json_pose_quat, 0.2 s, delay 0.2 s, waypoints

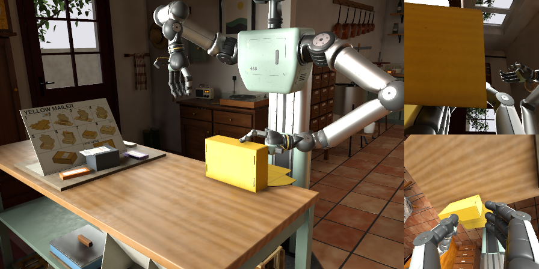R 518 -117 354, -1 20 -98, -34 -92 -19, 50, tips 0 -34 145, 23 33 147, 0 33 147, -23 33 147. L 415 85 161, 68 -74 1, -2 0 100, 1, tips 0 10 145, 23 -8 147, 0 -8 147, -23 -7 147. Base. Camera 1420 765 510, -72 -64 -25, -66 75 -3
{"right": {"position": [0.518, -0.117, 0.354], "rotation": [0.099, -0.980, 0.173, 0.020], "gripper": 0.050, "thumb": [0.000, -0.034, 0.145], "index": [0.023, 0.033, 0.147], "middle": [0.000, 0.033, 0.147], "ring": [-0.023, 0.033, 0.147]}, "left": {"position": [0.415, 0.085, 0.161], "rotation": [0.663, 0.655, 0.251, 0.261], "gripper": 0.001, "thumb": [0.000, 0.010, 0.145], "index": [0.023, -0.008, 0.147], "middle": [0.000, -0.008, 0.147], "ring": [-0.023, -0.007, 0.147]}, "base": [0.000, 0.000, 0.000]}

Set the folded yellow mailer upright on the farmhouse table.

{"right": {"rotation": [0.099, -0.980, 0.173, 0.019], "index": [0.023, 0.033, 0.146], "middle": [0.000, 0.034, 0.146], "ring": [-0.023, 0.033, 0.146]}, "left": {"position": [0.436, 0.084, 0.167], "rotation": [0.644, 0.672, 0.290, 0.222], "gripper": 0.000, "thumb": [0.000, -0.005, 0.137], "index": [0.023, 0.000, 0.143], "middle": [0.000, 0.003, 0.143], "ring": [-0.023, 0.000, 0.143]}}
